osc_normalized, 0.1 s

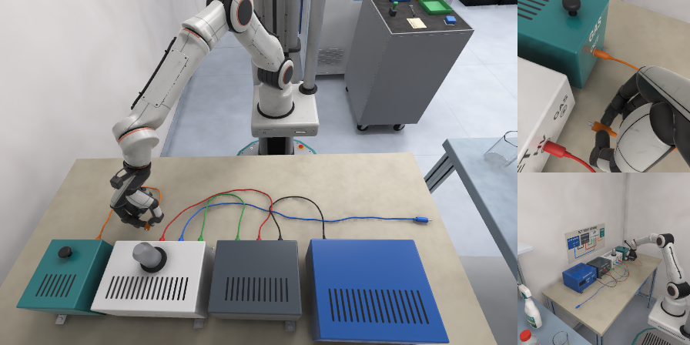R 669 -380 898, 36 33 -87, 2 -94 -35, 0, tips 25 51 154, 26 80 156, 9 64 89, -14 61 79, -32 59 72. Base. Camera 955 -2 1564, -58 -7 -81, -3 100 -6

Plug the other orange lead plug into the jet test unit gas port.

[0.000, 0.000, 0.000, 0.000, 0.000, 0.000, 1.00, 0.000, 0.000, 0.000, 0.000, 0.000, 0.000, 0.000, 0.000, 0.000, 0.000, 0.000, 0.000, 0.000, 0.000, 0.000, 0.000, 0.000, 0.000]
